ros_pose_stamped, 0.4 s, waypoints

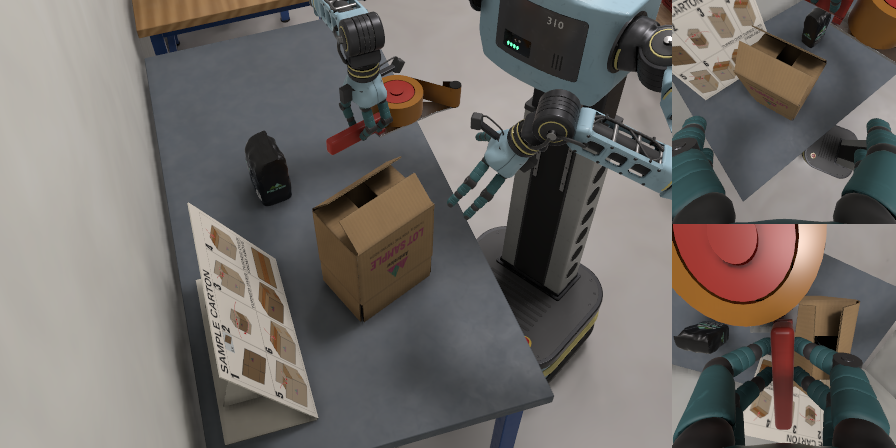R 451 -159 1165, 0 0 -100, 17 98 0, 15, tips 18 -17 130, 19 15 131, -19 15 130, -19 -17 130. L 434 88 1178, 21 -53 -82, -93 -37 0, 112, tips 18 87 119, 19 -83 121, -19 -84 120, -19 84 120. Base. Camera 1220 618 2192, -41 -49 -77, -70 71 -7
right_pose: {position: {x: 0.4507, y: -0.1588, z: 1.1650}, orientation: {x: 0.087, y: 0.996, z: -0.001, w: 0.002}}
right_gripper: {position: 0.0152}
right_thumb: {thumb_x: 0.0185, thumb_y: -0.0167, thumb_z: 0.1299}
right_index: {index_x: 0.0186, index_y: 0.0147, index_z: 0.1306}
right_middle: {middle_x: -0.0186, middle_y: 0.0146, middle_z: 0.1302}
right_ring: {ring_x: -0.0186, ring_y: -0.0167, ring_z: 0.1301}
left_pose: {position: {x: 0.4336, y: 0.0879, z: 1.1776}, orientation: {x: 0.789, y: -0.537, z: 0.248, w: 0.168}}
left_gripper: {position: 0.1117}
left_thumb: {thumb_x: 0.0185, thumb_y: 0.0870, thumb_z: 0.1188}
left_index: {index_x: 0.0186, index_y: -0.0834, index_z: 0.1211}
left_middle: {middle_x: -0.0186, middle_y: -0.0842, middle_z: 0.1203}
left_ring: {ring_x: -0.0186, ring_y: 0.0844, ring_z: 0.1203}
base: {forward: 0.0000, left: 0.0000, turn_left: 0.000}

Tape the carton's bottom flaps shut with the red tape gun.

right_pose: {position: {x: 0.4716, y: -0.1569, z: 1.1726}, orientation: {x: 0.117, y: 0.992, z: 0.030, w: 0.029}}
right_gripper: {position: 0.0008}
right_thumb: {thumb_x: 0.0185, thumb_y: 0.0074, thumb_z: 0.1179}
right_index: {index_x: 0.0186, index_y: -0.0223, index_z: 0.1057}
right_middle: {middle_x: -0.0186, middle_y: -0.0211, middle_z: 0.1069}
right_ring: {ring_x: -0.0186, ring_y: 0.0187, ring_z: 0.1085}
left_pose: {position: {x: 0.4339, y: 0.0778, z: 1.2021}, orientation: {x: 0.810, y: -0.509, z: 0.237, w: 0.170}}
left_thumb: {thumb_x: 0.0185, thumb_y: 0.0947, thumb_z: 0.1124}
left_index: {index_x: 0.0186, index_y: -0.0942, index_z: 0.1127}
left_middle: {middle_x: -0.0186, middle_y: -0.0942, middle_z: 0.1123}
left_ring: {ring_x: -0.0186, ring_y: 0.0939, ring_z: 0.1131}
base: {forward: -0.0003, left: -0.0007, turn_left: 0.000}
